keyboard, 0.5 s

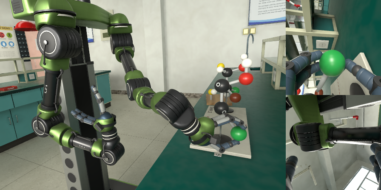R -242 175 687, -64 -73 25, -68 68 27, 126, tips 0 -75 146, 12 74 147, -12 74 147. L 275 271 521, 97 20 11, -20 98 -3, 37, tips 0 27 144, 12 -27 146, -12 -27 146. Base. Camera 1197, -2 23 97, 100 7 0

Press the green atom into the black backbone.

L> r7 w15 x15 thumb 0 2 2 index 0 1 0 middle 0 1 0
